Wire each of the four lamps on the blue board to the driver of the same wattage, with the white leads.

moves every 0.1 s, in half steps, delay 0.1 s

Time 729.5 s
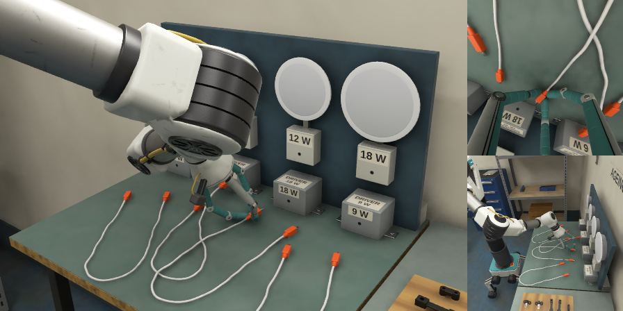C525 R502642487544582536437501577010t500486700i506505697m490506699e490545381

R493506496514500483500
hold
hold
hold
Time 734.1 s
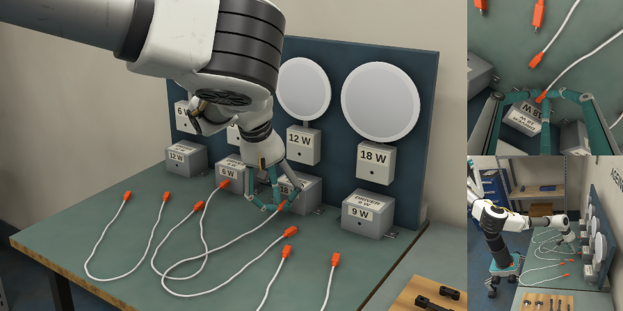C525 R518638487521593531416501554006t500487698i506504698m494505698e496532381

R502492508t500541478
R505492512t500540479i468469477m530468477
R506492513
R507490516
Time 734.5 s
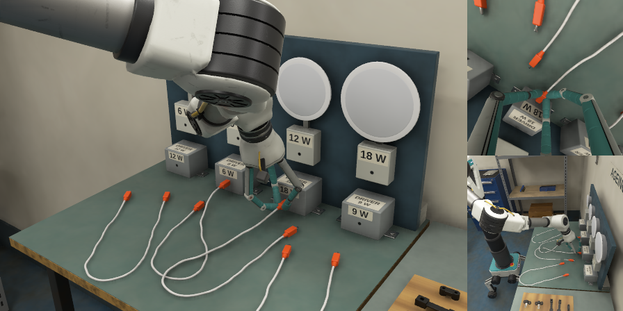C525 R518638488522592532416501554005t500488697i506505697m495505697e496532381

R509490517i469469477m528468478
R509490517
hold
R502490508
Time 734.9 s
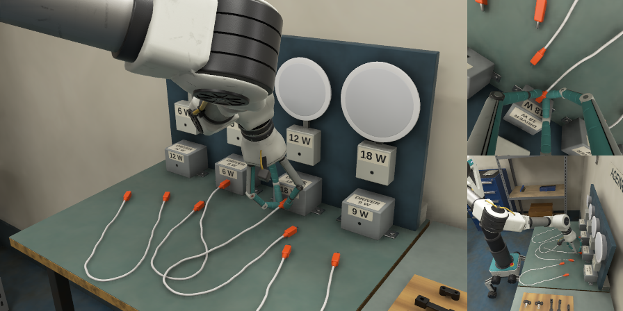C525 R519638489522592532416501554005t500487698i506504697m496505697e496532382

R498492503i469469478m526468479
R497494498
R494494494
R494494494i471469479m525467480
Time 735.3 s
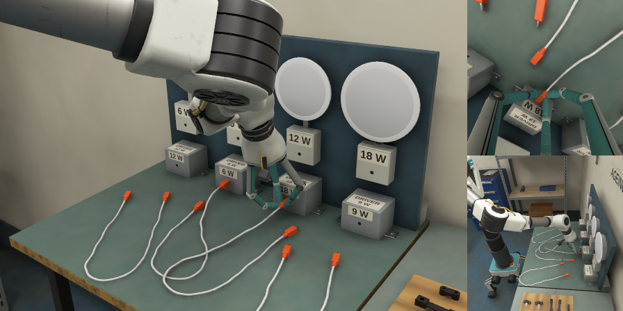C525 R519638489522592532416501554005t500487698i506504697m495505697e496532382

hold
hold
hold
R496496495505500496500t500522491i485486491m515486491
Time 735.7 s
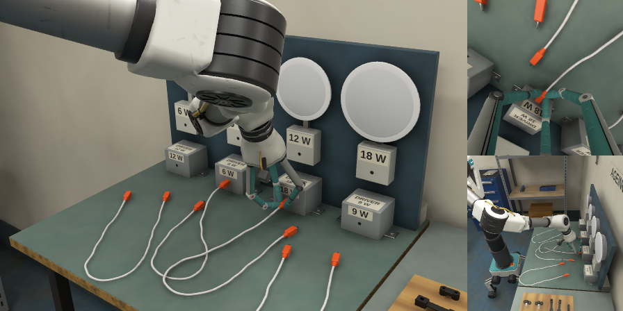C525 R518637489522592533416501554005t500487698i505503697m495504698e496532381

R495496493509500492500t500501500i500500501m501500500
R493498492513500489500t500499500i501500500m499500500
R492498491514500487500t500499500i501500500m498500500
R490498490516500488500t500499499i502500499
